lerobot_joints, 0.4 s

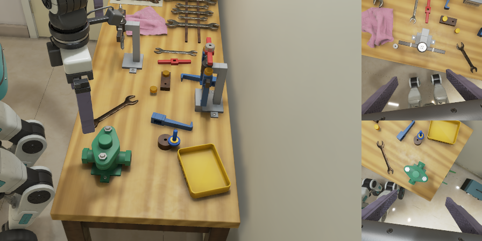R joints 149 -12 108 92 33 89 110, 326 -473 276, 0 0 -100, 0 -100 0, 128. L joints 126 7 -97 72 125 -98 66, 443 -2 236, 0 0 -100, 0 -100 0, 128. Torso joints 287. Base. Camera 288 -1078 863, 28 62 -73, 94 -34 7
{"right_j1.pos": 149.4, "right_j2.pos": -12.0, "right_j3.pos": 107.8, "right_j4.pos": 92.2, "right_j5.pos": 32.6, "right_j6.pos": 89.0, "right_j7.pos": 110.1, "right_grip.pos": 100, "left_j1.pos": 125.7, "left_j2.pos": 7.1, "left_j3.pos": -97.4, "left_j4.pos": 72.3, "left_j5.pos": 124.6, "left_j6.pos": -98.2, "left_j7.pos": 65.5, "left_grip.pos": 100, "t1.pos": 287.5, "forward.pos": 0.0, "left.pos": 0.0, "turn_left.pos": 0.0}

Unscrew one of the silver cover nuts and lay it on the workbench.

{"right_j1.pos": 149.5, "right_j2.pos": -12.1, "right_j3.pos": 107.7, "right_j4.pos": 92.4, "right_j5.pos": 32.5, "right_j6.pos": 89.0, "right_j7.pos": 110.0, "right_grip.pos": 100, "left_j1.pos": 125.6, "left_j2.pos": 6.9, "left_j3.pos": -97.4, "left_j4.pos": 71.9, "left_j5.pos": 124.6, "left_j6.pos": -98.3, "left_j7.pos": 65.4, "left_grip.pos": 100, "t1.pos": 287.5, "forward.pos": 11.2, "left.pos": 0.0, "turn_left.pos": 1.5}
